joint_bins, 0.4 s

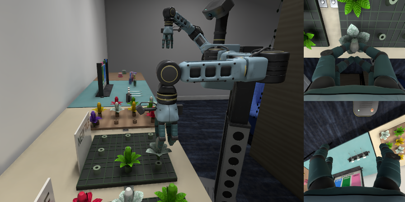R joints 140 47 -101 99 129 -110 -34, 382 -199 392, 0 0 -100, 0 100 0, 112, tips 19 -66 131, 19 66 131, -19 66 131, -19 -66 131. L joints 88 126 -92 108 -90 87 -83, 209 598 101, -1 0 -100, 42 -91 0, 12, tips 19 14 130, 19 -14 131, -19 -6 128, -19 6 128. Torso joints 767. Base. Camera 115 1070 388, 27 -91 -30, -96 -29 2

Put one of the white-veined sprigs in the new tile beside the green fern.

128 128 128 128 128 128 128 255 128 128 128 128 128 128 128 128 128 128 128 128 127 128 127 127 128 127 128 0 128 128 128 128 128 128 128 128 128 128 128 128 128 128 128 128
